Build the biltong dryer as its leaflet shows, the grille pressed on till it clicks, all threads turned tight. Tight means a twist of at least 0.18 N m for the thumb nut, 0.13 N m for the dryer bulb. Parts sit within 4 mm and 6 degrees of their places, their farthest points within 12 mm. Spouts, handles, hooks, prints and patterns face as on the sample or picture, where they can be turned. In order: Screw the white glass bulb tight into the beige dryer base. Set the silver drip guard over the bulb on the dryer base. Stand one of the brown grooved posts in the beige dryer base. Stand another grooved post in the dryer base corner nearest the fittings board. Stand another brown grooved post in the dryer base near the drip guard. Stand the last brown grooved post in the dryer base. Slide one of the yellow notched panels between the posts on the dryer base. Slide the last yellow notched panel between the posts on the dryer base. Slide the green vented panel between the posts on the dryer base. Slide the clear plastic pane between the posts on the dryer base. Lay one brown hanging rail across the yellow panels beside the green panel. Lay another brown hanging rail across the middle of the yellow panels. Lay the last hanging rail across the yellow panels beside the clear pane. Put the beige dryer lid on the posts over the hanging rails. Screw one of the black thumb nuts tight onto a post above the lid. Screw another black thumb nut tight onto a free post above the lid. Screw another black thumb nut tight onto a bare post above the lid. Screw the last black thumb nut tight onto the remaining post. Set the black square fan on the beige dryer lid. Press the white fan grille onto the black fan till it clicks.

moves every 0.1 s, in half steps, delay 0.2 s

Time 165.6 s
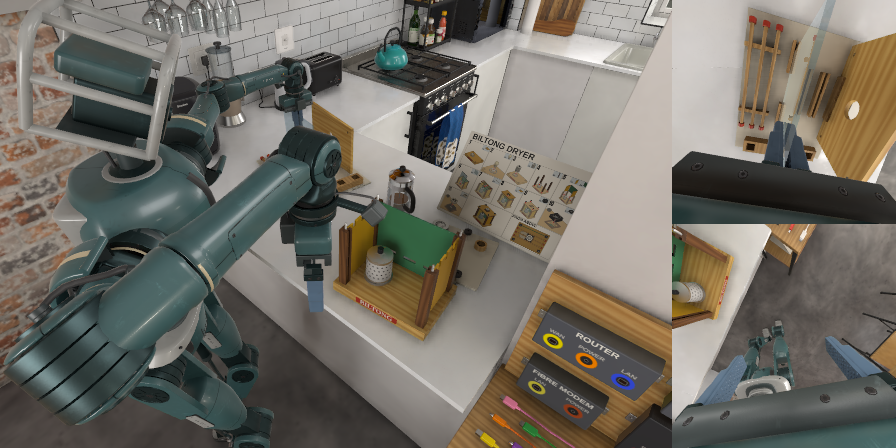C540 R493622349500600500502500400110e448578290 L467678587504600503584495553004e409626534

B493492500
hold
hold
hold
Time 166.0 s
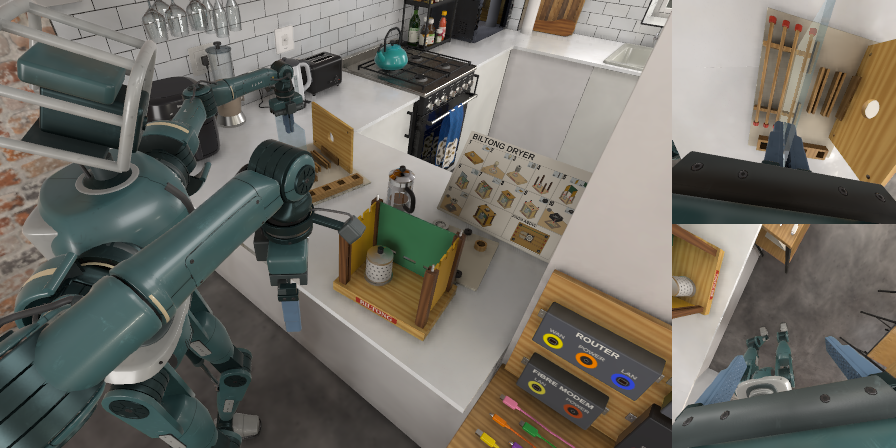C540 R489622344500600500502500400110e444578285 L463678582504600503584495553004e405626529

hold
hold
hold
hold
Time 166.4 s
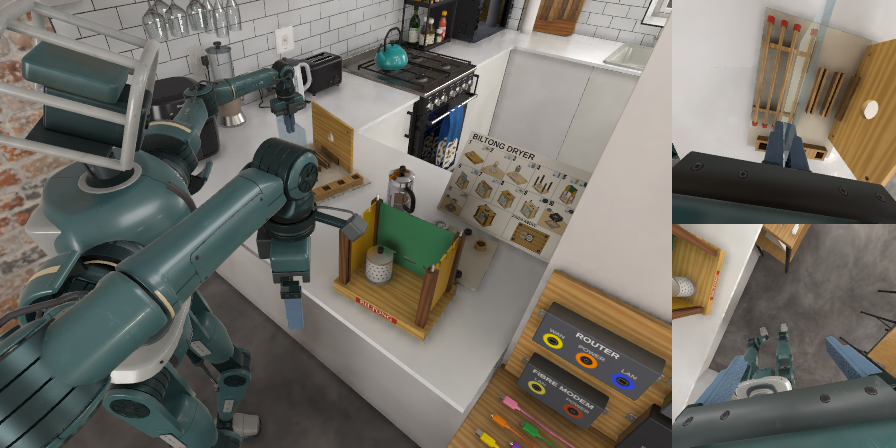C540 R489622345500600500502500400110e444578286 L463678582504600503584495553004e406626530

L517478462500498500500
L532458424500496500500
L542446404500494500500
L540446404498494500500
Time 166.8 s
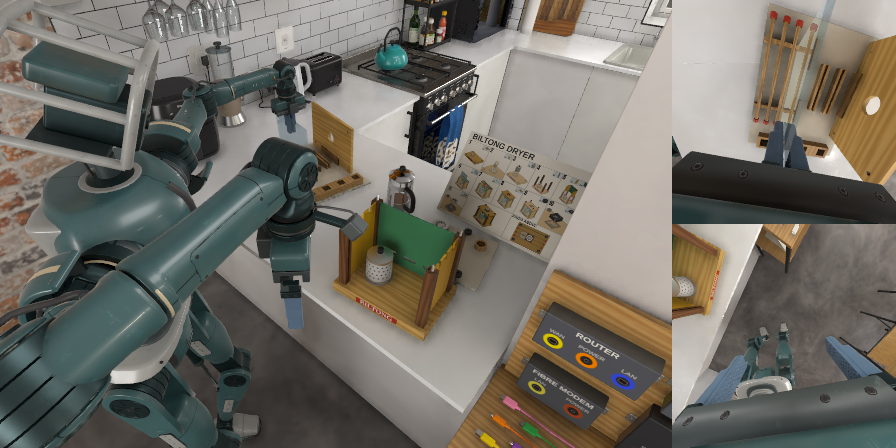C540 R489622345500600500502500400110e444578286 L466676578504600503584495554004e404626530

L541448406498494500500
L541450406498494502500
L541448406500494502500
L539448405500494500500
